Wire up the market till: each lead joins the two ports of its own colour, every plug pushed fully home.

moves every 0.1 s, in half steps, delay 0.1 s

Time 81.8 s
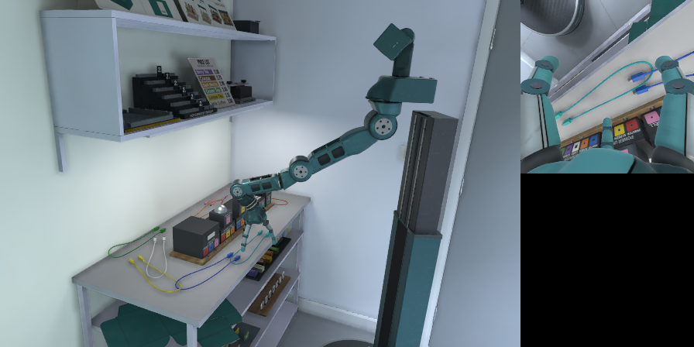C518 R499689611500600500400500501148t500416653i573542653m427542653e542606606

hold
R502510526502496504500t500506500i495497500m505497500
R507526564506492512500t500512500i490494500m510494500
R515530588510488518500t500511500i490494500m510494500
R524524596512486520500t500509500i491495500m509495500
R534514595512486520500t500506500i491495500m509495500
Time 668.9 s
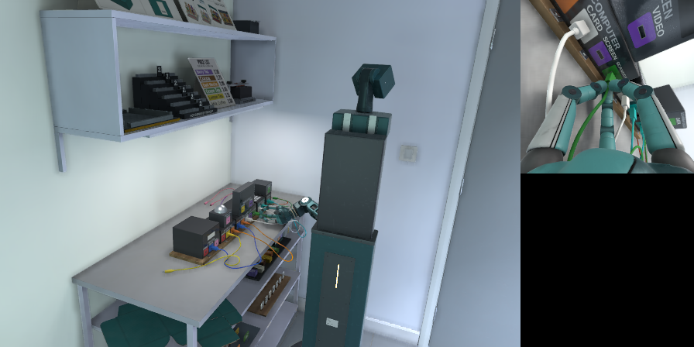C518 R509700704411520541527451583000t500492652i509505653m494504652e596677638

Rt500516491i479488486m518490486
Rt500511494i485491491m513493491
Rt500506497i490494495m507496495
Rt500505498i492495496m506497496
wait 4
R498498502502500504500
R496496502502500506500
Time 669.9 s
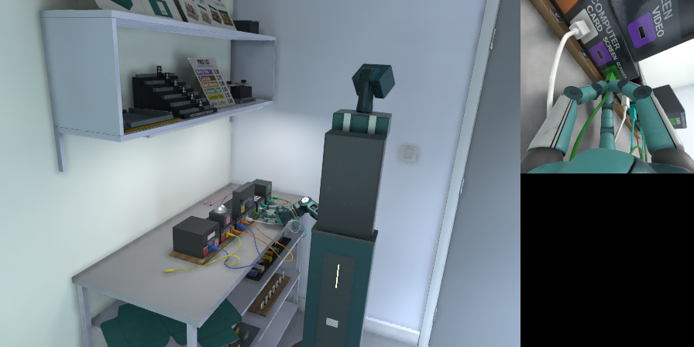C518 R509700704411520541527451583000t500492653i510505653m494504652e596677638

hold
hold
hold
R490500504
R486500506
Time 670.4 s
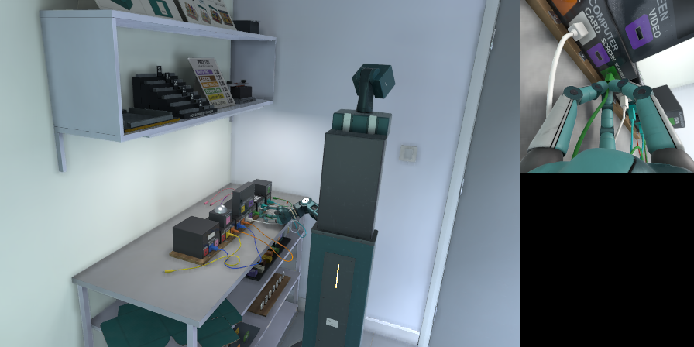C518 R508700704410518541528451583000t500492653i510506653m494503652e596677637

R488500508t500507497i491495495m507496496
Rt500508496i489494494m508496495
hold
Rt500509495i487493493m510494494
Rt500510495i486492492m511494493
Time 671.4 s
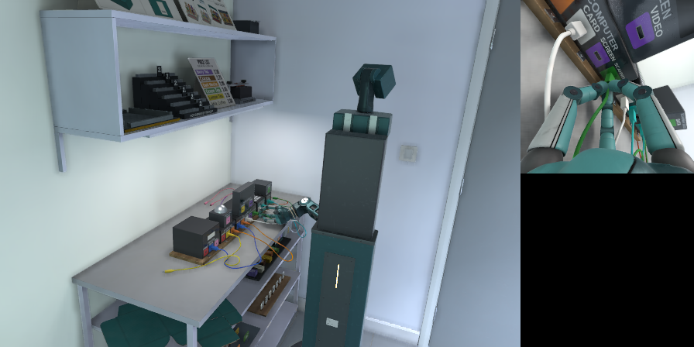C518 R508700705410518541528451583000t500493652i509505653m494503651e595676639

hold
R488498506t500516491i479488486m518490487
R486498506
R484498508t500517490i477487485m520489486
Rt500518490i476486484m521488485
Rt500519489i475486483m521488484
Rt500519488i475485482m522487483
Rt500520488i474485481m523487482
R486498506
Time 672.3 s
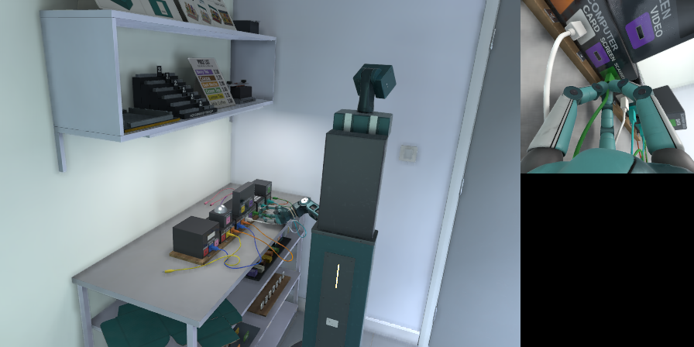C518 R507700705410518541528451583000t500493652i509505652m494503651e595676639

R492498504t500512492i481489487m515491488
R498500500t500496498i497498496m499500497
R500500500500500498500t500486501i509505500m488507501
R502498498498500494500t500484502i511506501m486508502
R506498496496500492500t500487502i511506502m487508503
R512498494496500492500t500495500i505503501m494503501
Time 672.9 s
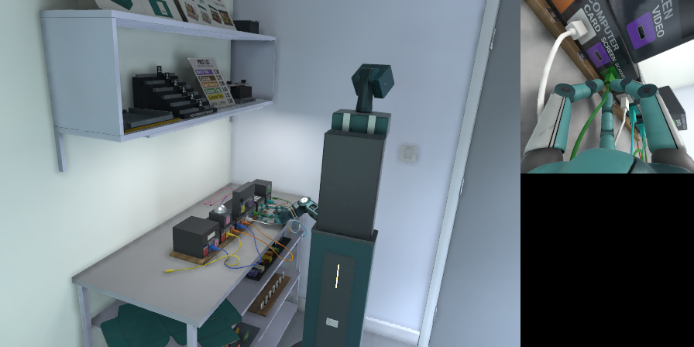C518 R507700705411520541527451583018t500482652i515509652m486508651e595676638

R522498488496500494500t500500499
R536496485498500496500t500501500i499500500
R552492477
R567482469502500502500
R569462467504500506500
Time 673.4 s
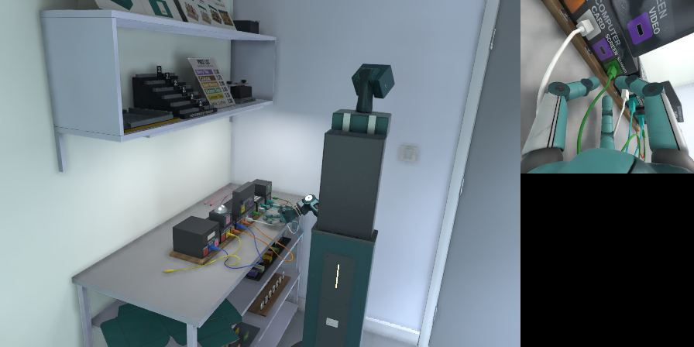C518 R516699701412525540524452584028t500477653i520511653m480511652e599678633

R558444473504500510500
R534460485
hold
hold
hold
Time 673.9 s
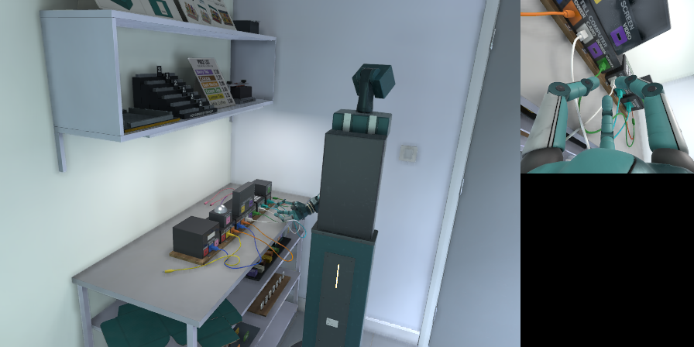C518 R528690696411520541527451583028t500477653i519511653m480511652e603678624

R500484500
R500468500
R500456500
R500452500
R500468500
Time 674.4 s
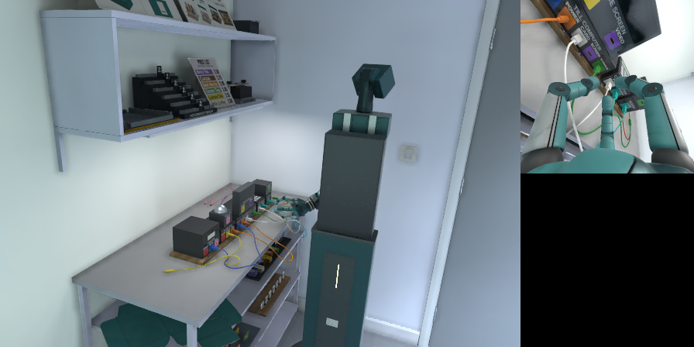C518 R528684696411520541527451583028t500477653i519511653m480511652e603678625

hold
R500498500
hold
B501500500
B508500500
B520500500
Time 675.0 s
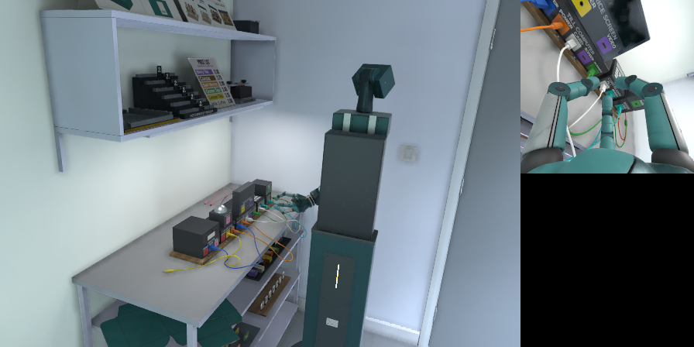C518 R528680696411520541527451583028t500477653i519511653m480511652e603678628

B535500499
B547500499
B554500499
B558500499
B558500498
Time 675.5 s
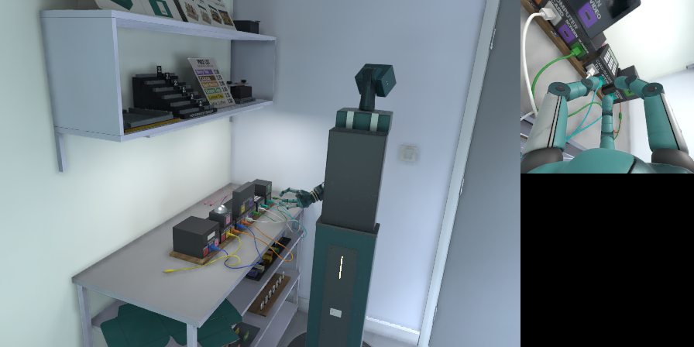C518 R536680714411520541527451583028t500477653i519511653m480511652e611678645

B554500499
B545500499
B534500499
B521500499
hold
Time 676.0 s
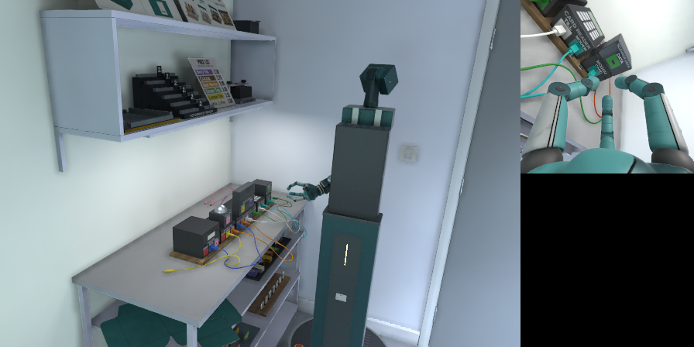C518 R547680740411520541527452583028t500477653i519511653m480511652e621678670

hold
R492510530496500490500 B500500500
R487524570490502480500
R487532590488502478500
R487532588488502478500
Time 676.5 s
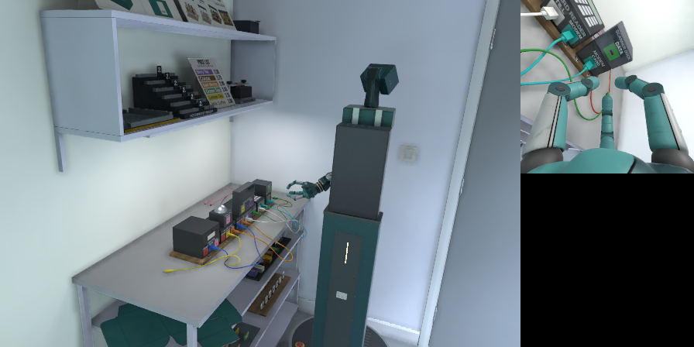C518 R546684751414530541523452585028t500477653i519511653m480511652e618676685

R487528582488502476500
R487526578490502476500
R485526580490502476500
R485528584488502476500
R487528586488502476500
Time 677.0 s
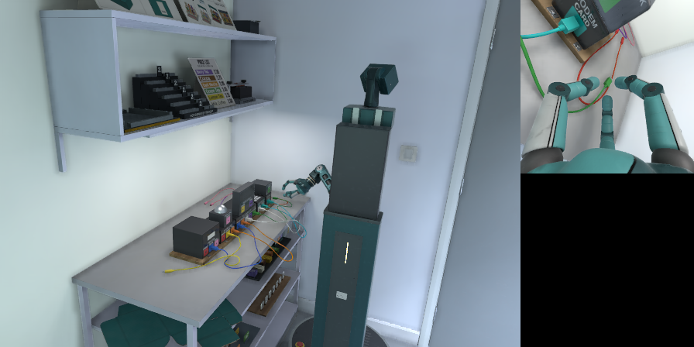C518 R543692772422550538515457589028t500477653i519511653m480511652e611669705

R489526578488504476500
R493516544494502484500
R498504512
hold
hold
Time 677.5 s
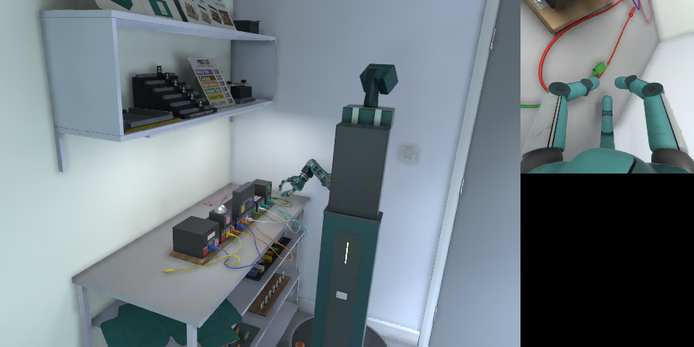C518 R540697788431564535510461592028t500477653i519511653m480511652e604656722

hold
hold
R484506498498502498500
R468512497496504496500
R462514497498506496500
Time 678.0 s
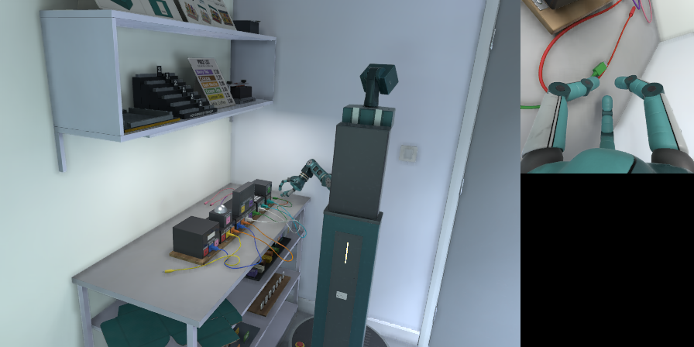C518 R539698787432565535510462592028t500477653i519511653m480511652e603656722

R462514499498506496500
R468518499
R474522498
R484514492
R488504486
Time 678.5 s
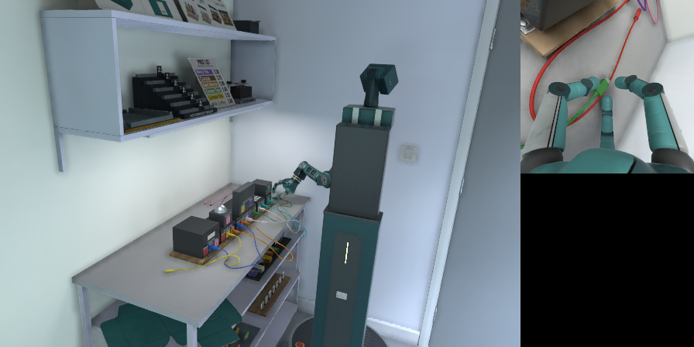C518 R530703787435567536512463592028t500477653i519511653m480511652e598653723

R490500482
R492500484
R498506494
R502510504
hold
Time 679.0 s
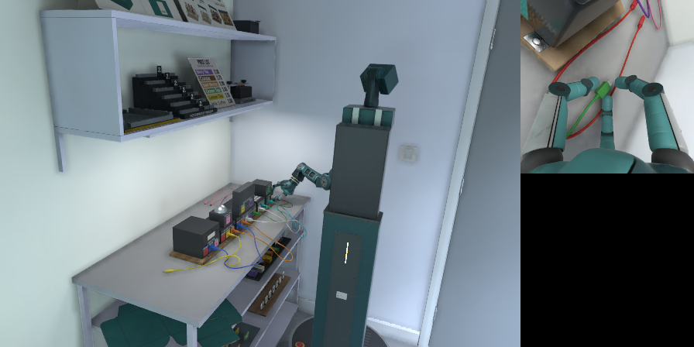C518 R527704783435567536512463592028t500477653i519511653m480511652e597655720

R502502502500500498500
hold
hold
R500502500500496500500
R500502498500494500500t500503500i497498500m502499500
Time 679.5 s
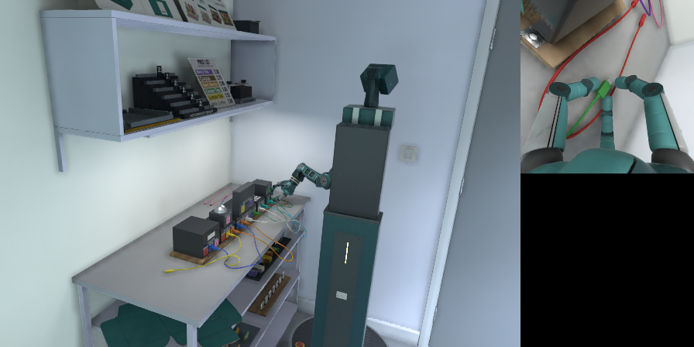C518 R528704784435567536512463592028t500478652i519511653m480511652e597655721

R500504498500496500500t500505500i495497500m504498500
Rm504498500
Rt500504500i496497499m504498500
Rm504497500
Rt500503499i495497498m505497498
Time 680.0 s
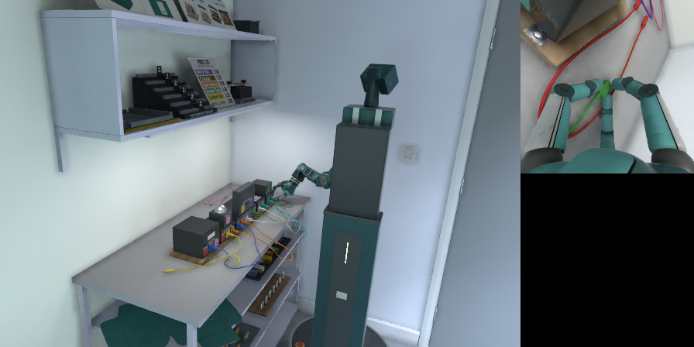C518 R528705784434567534510463592018t500484652i515508653m483510653e597654721

Rt500507497i491495496m509495495
Rm509495495
hold
Rt500504499i501500501m505497498
R502500500
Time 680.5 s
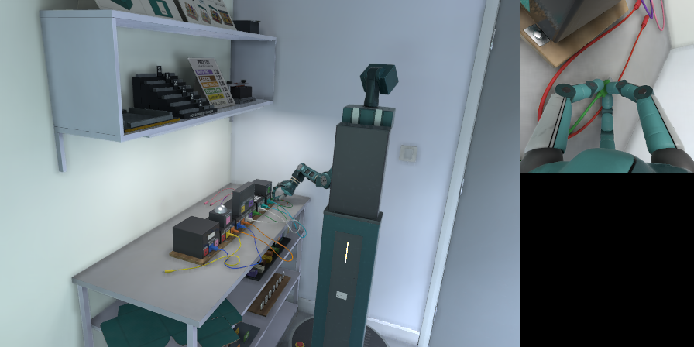C518 R528705784434567534509463592009t500485652i506503649m485509652e597654721

Rt500504498
R502502500t500505498
Rt500504498
hold
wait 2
R500496500
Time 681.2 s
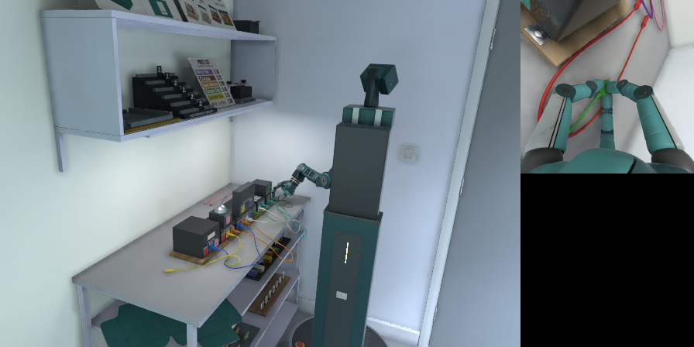C518 R528705784434567534510462592011t500485652i507504650m485509653e597654721

R500488500t500505498i499499499m507496497
R500478500i501500500m506497498
R500470500
R500458500
R500450500
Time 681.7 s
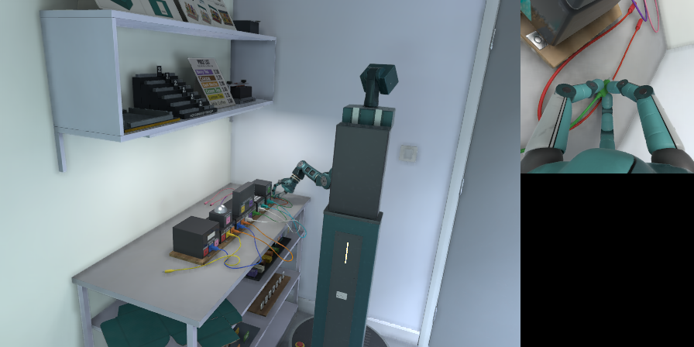C518 R528700784435567534510463592011t500485652i508504650m484509653e597654721

R500466500
hold
hold
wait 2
R500494500
R500480500e500482500
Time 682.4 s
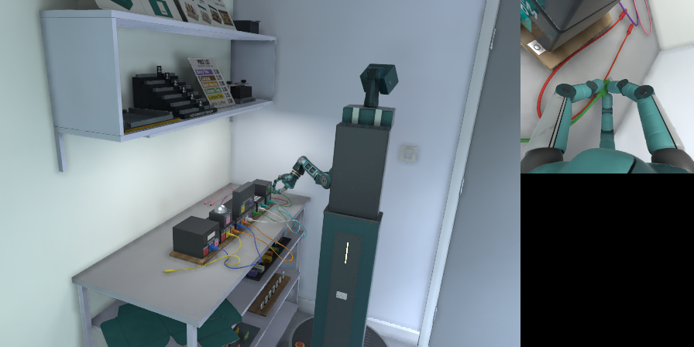C518 R528694784434567534510463592011t500485652i508505650m484509653e597654721

R500464500e500464500
R500452500e500456500
R500450498e500456502
R500454500e500456500
R500458500e500456500
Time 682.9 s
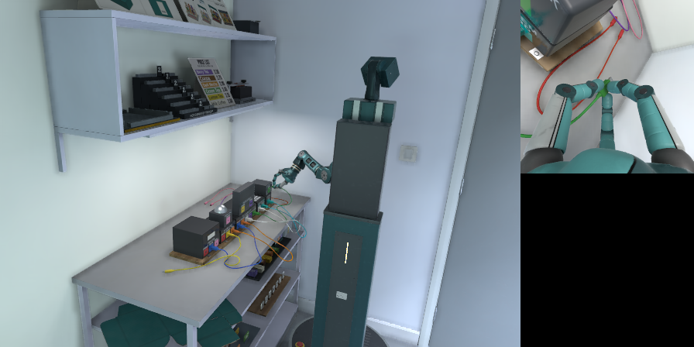C518 R528684784434567534509463592011t500485652i508505650m484509653e597645721

R500458500e500456500
R500464500e500458500
R500478500e500468500
hold
hold
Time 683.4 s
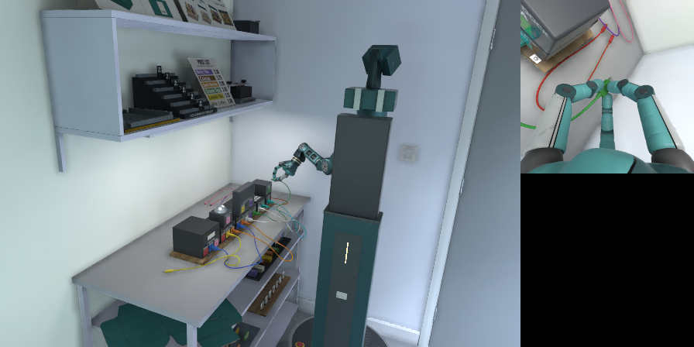C518 R528674784434567534510463592011t500485652i508505650m484509653e597634721

hold
hold
hold
R531504466498506500500
R557508433494512500500t500504499
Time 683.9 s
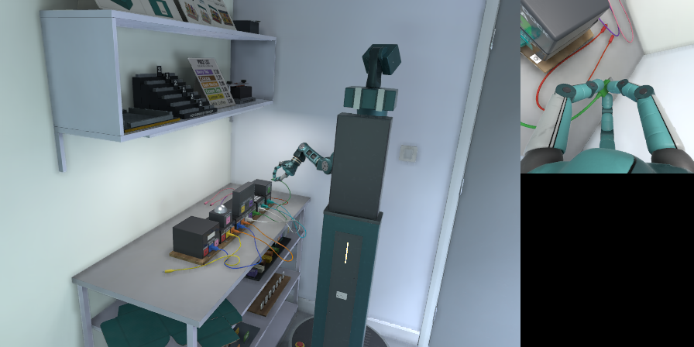C518 R528674783435567534510463592011t500485652i508505650m484509653e597634721

R551510411494516500500
R530508404494516502500t500504498i499499500m507496497
R504510400494514502500
R478510404494514502500t500504498i500500501m506497497
R447510419494512502500
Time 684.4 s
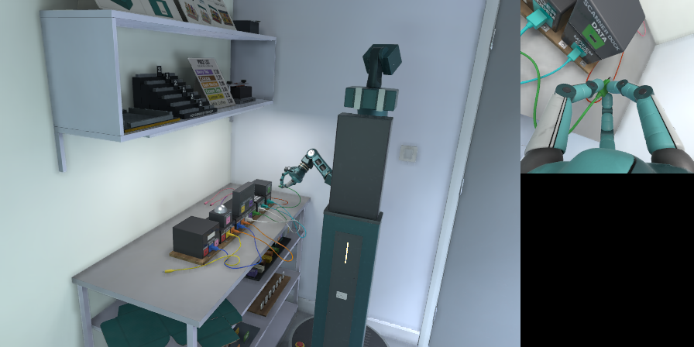C518 R537677758439569540523468592011t500485653i507504650m485509653e606651699

R433508437496510504500i501500500
R455504465t500503499m504498498
R486502488i501501500
hold
Rt500505498i499500500m505497498
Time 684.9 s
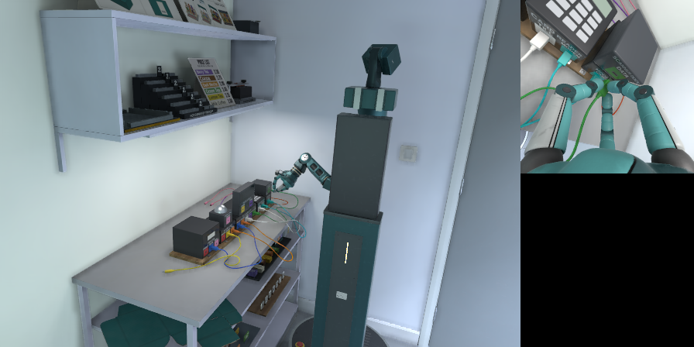C518 R526678747441569542529471591012t500484653i508505651m485509653e605653690

hold
hold
R490498504502504496500t500504498
R482498508504506492500i501501500m505497498
R484498506t500503499m504498498
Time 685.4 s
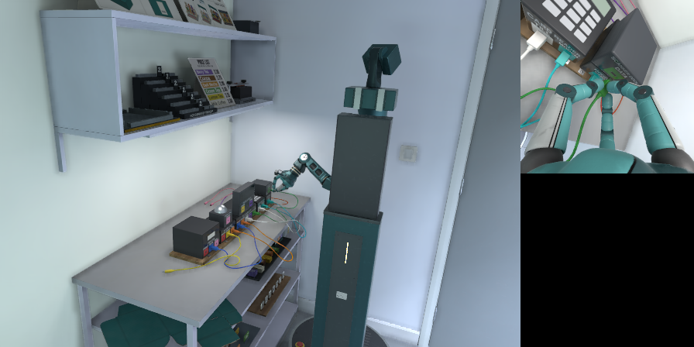C518 R525678748443570543531469590011t500485653i507504651m484509653e605653690

R492500504t500502499i502501501
R496500502t500503499i501500500m505497498
R496500500t500504498i499500499
Ri499499499
R498500498
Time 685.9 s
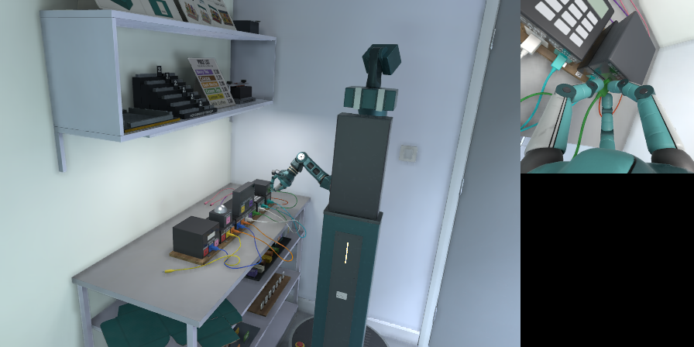C518 R523678748444570544531468590012t500485653i508505650m484509653e602652692

R498500500502490502500
R502502504502482504500
R504502508502478506500
R502502508504476506500
R502502508504476504500
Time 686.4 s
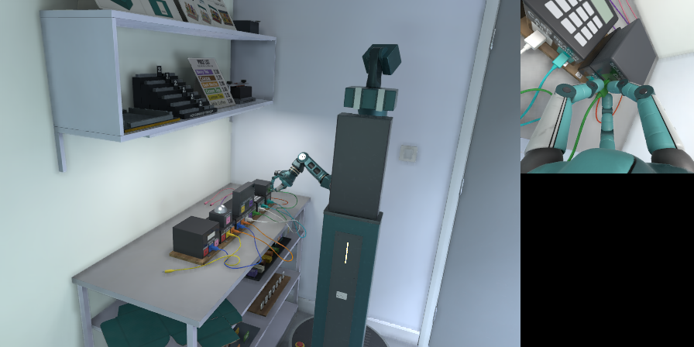C518 R523679749436568537519467592011t500485652i508504650m484509653e603652694

R500502508504480504500m506496497
R500502506502488502500t500505498i498499499m507496496
Rt500504498i499500500m506496497
Rt500506498i498499500m507496497
Rt500507497i497498499m509495496
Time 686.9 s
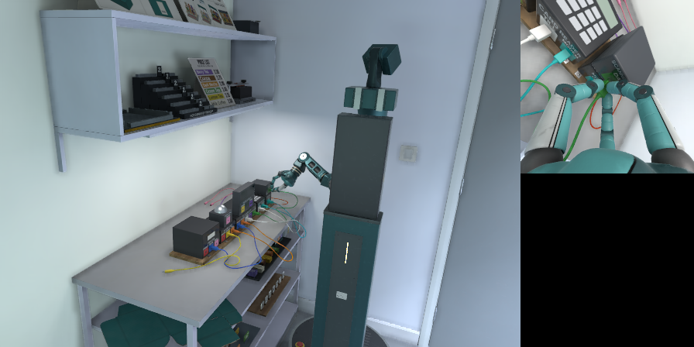C518 R524679750431565530508466594010t500485652i507504650m485509653e602651697

Rt500509496i495497497m512493494
R496502502t500513493i490494493m518490490
R496504502498500502500t500511495i495497496m515492492
R496502500494500504500t500512494i496497497m516491491
R496498502490500506500t500513493i496497497m518489489
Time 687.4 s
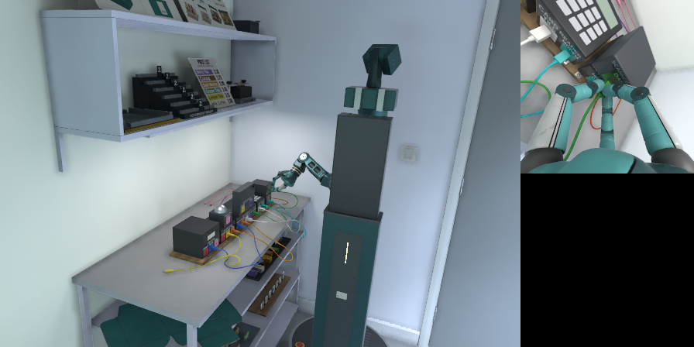C518 R523679750430565530509467594004t500486652i500500646m485509652e602650697

R496496504t500515492i494497496m520488488
R498496504498500500500t500516492i494496496m521488488
R496500504506500496500
R496504504514500494500
R496508500516500494500
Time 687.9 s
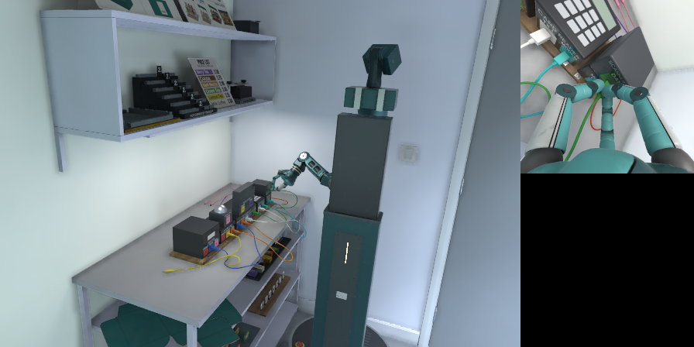C518 R523678750430565529509467594004t500486652i499500645m485508652e602650698

R494508498512500494500
R492504498
R492500500498500500500
R494498504492500504500
R494498508488500506500
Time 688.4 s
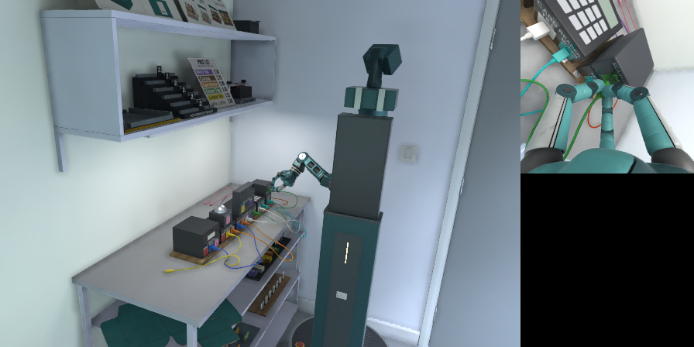C518 R523678750431565532508463593004t500486652i499500645m485508652e602650697

hold
R494504504500500500500
R494506502i496497497m520487487
Rt500516491m520487487
Rm520487487
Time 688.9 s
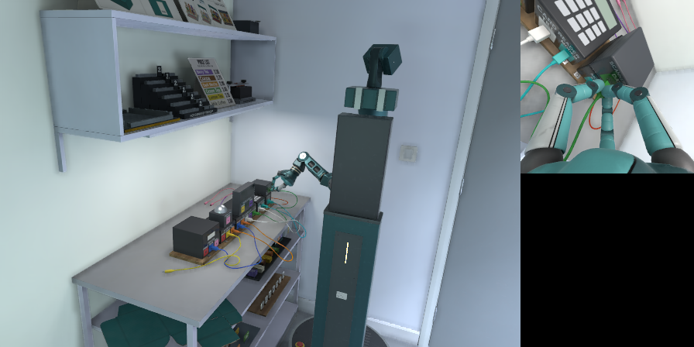C518 R523678750431566530508466594004t500486652i499500645m486508652e602650698

Rm520487487
Rt500520489i492495494m524484484
R492506504t500527483i484490486m532479474
R492508508t500528481i482490484m533479472
R488506508m534479472
R486506510m533479472
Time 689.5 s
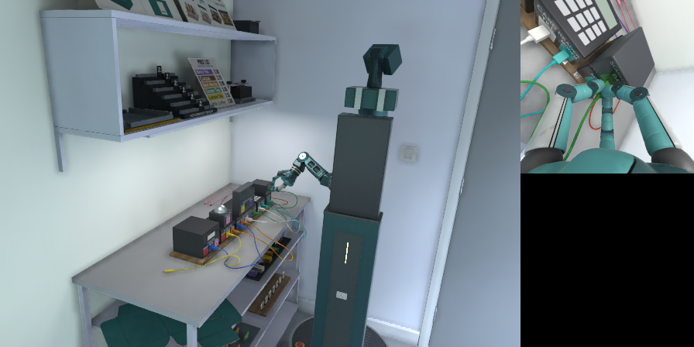C518 R523679750431566530508466594004t500487652i499499645m486508652e602650698

R486506510i483490485m533478472
R486506508m533478472
Rm533478472
Rt499528482i484491486m533478472
R486506508t499528482m533478472
R484508510t499528482m533478472
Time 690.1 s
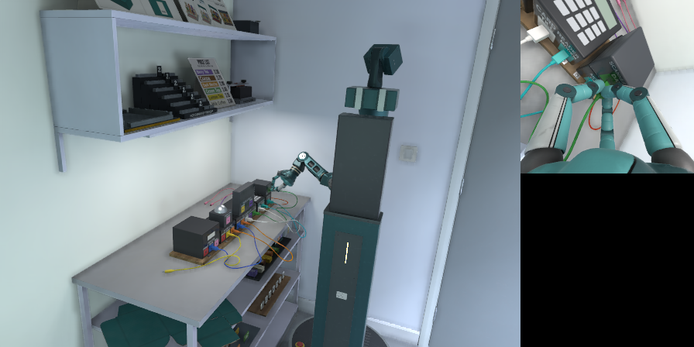C518 R523679751431566530508466594004t500487651i498499644m486508652e601650698

R480510512t499528482m533478472
Rt499528482i484491487m533478472
Rt500527482i483490484
Rt500525483i491495491
Ri499500500
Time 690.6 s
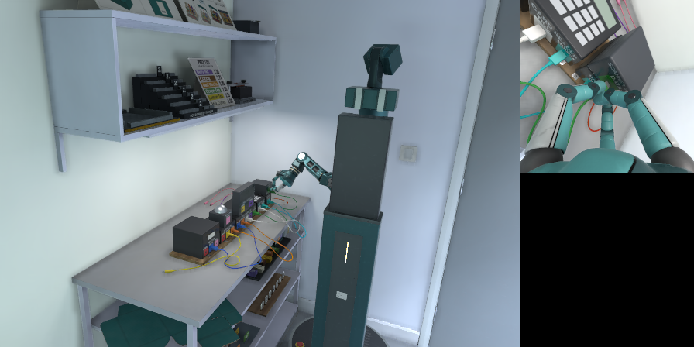C518 R521679752431566530508466594012t500488651i485491633m488507651e600649699

Ri503502505m532482474
R492500504
R490498504i501500501
R488496504
hold
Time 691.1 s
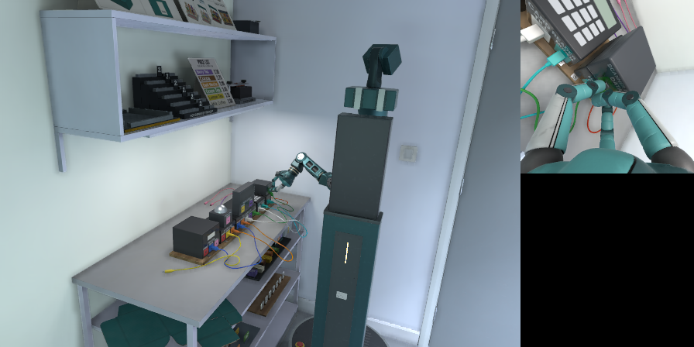C518 R520680752431566530508466594012t500488651i485491635m488507651e600649699

R490496504
hold
hold
R492498500
R494498500500500504500
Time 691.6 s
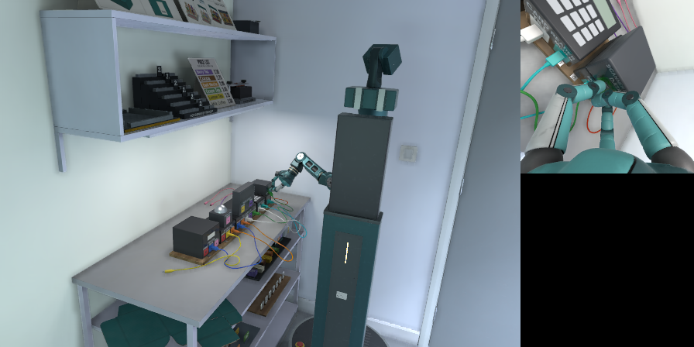C518 R520680752431566530508466594012t500488651i485491634m489506651e600649700

R494496498494500506500
R492492498488500508500
R492490500
R494492502
R498500504508500496500t500520488i499499500m525485478
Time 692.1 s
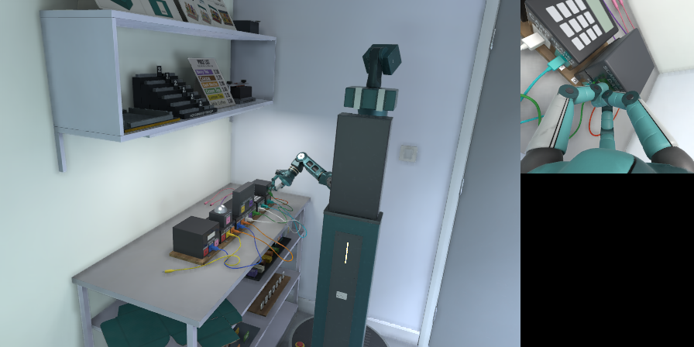C518 R520679752429565527510472595003t500494648i484491633m495503648e600648701

R498504504516500494500
R498506502514500494500t500495504i519511519m497502504
R498504502508500496500t500498504
Rt500501503m499500503
Rt500504501m502499501
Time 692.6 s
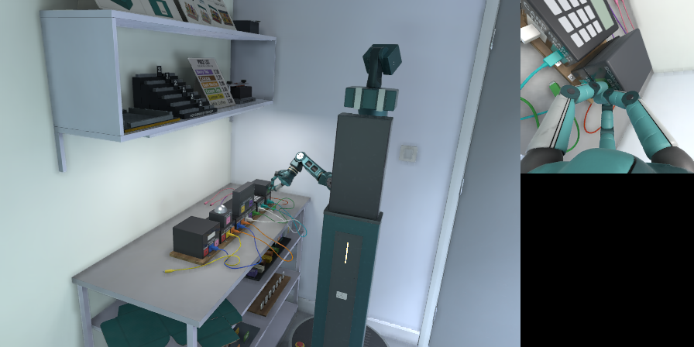C518 R520679753431565532508463592004t500492651i488493640m492504651e600649699

R498502502m504497500
Rt500509496i509505507m508495495
Rm509495494
Rt500511495i508504506m509495494
Rt500512495i507504506m510494494
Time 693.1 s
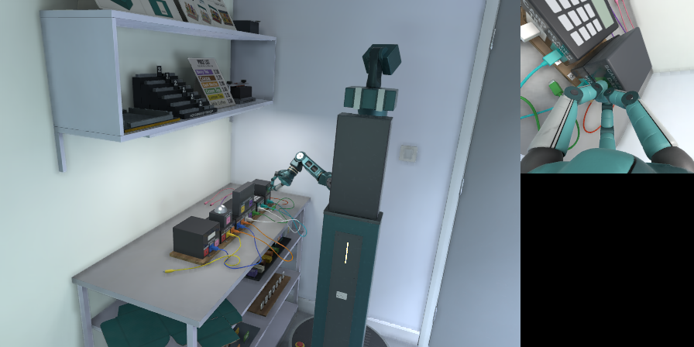C518 R520679753431565532508463592004t500492654i488493641m493504653e600649699

Rt500512494i506504505m511494493
R498502498502500498500t500507497i512507509m504498497
R494506496508500496500
R492506494
R492500494500500500500
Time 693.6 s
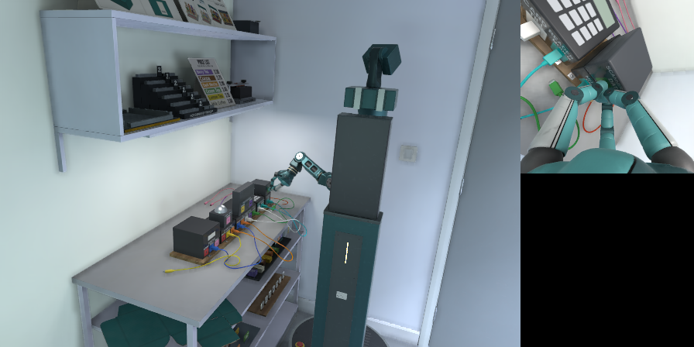C518 R519679752432565534507460591004t500492654i488493641m492504652e599649698

R494496500492502504500m505497498
R496494508486500508500t500507497
R498494510488500508500
R498498506496500502500t500507497
R496502504502500500500
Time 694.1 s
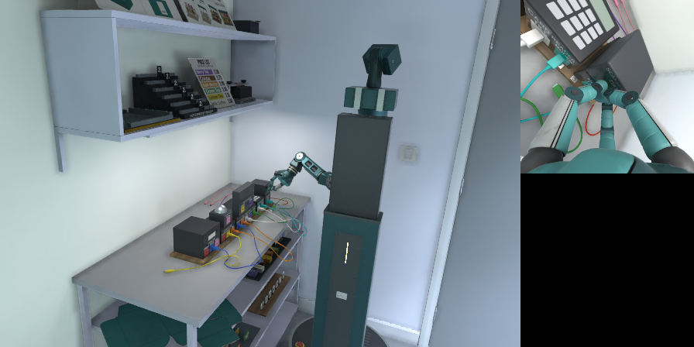C518 R519679752430565530509467594004t500491654i488493641m492505653e599648700

hold
hold
R498502502i512507508
hold
Rt500504498i514508509m503498498
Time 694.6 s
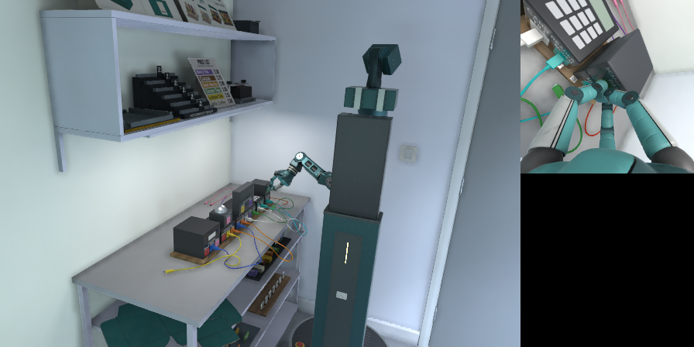C518 R519679752430565530508466594004t500491654i488493641m492504653e599648700

R500500498t500496499i521512510m497502499
Rt500490499i527515511m492504499
Rt500489499i528516511m492505499
Rt500494499m496503499
Ri516509506
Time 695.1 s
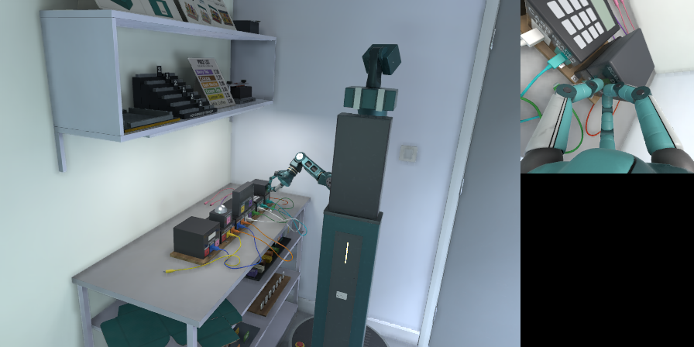C518 R519680752430565530508466594011t500481653i505503647m485509652e600649699

R502502500506500508500i516509506
R510510496512500520500i515509506
R516512492516500528500t500501499i513508505
R522510490518500530500i510506504
R526510490518500528500i504503502
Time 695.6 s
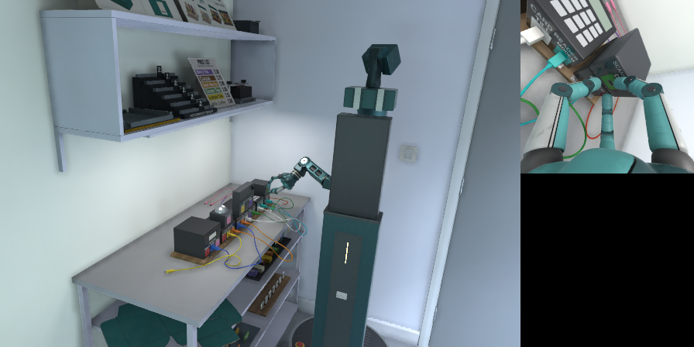C518 R521681751423553534513461591024t500480653i520512653m484509652e606653693

R524514490516498528500i495497499
R522514490516498530500t500500501i493496498
R522514490516500528500i493496498
R516508494512500520500
R508502498i498499499
